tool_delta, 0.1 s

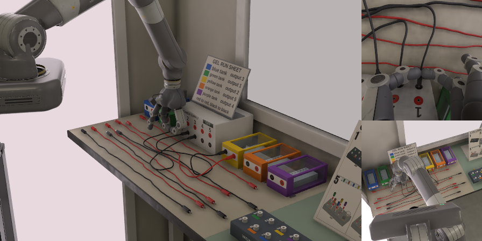R -47 778 1882, -4 100 -1, -61 -2 79, 0, tips 0 -13 158, 30 95 176, 0 8 160, -30 94 176. Base. Camera 1590, -1 36 93, 100 1 0

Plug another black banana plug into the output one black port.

R492499498500495499500t500507496i500500500m500490494r500500500 B500500500
